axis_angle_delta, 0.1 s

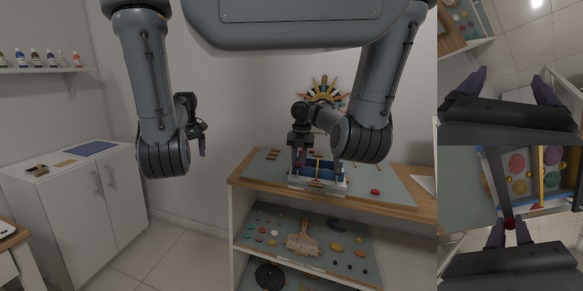R 338 -223 101, 0 0 -100, -53 -85 0, 24. L 359 200 148, 0 0 -100, -50 87 0, 94. Base. Camera -407 141 456, 94 -6 -33, -8 -100 -4

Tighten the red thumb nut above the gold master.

right position: 0.0 0.0 0.0; rotation: 0.09 -0.07 -0.99 0.3; gripper: 0.0
left position: 0.0 0.0 0.0
base: 0.0 0.0 0.0
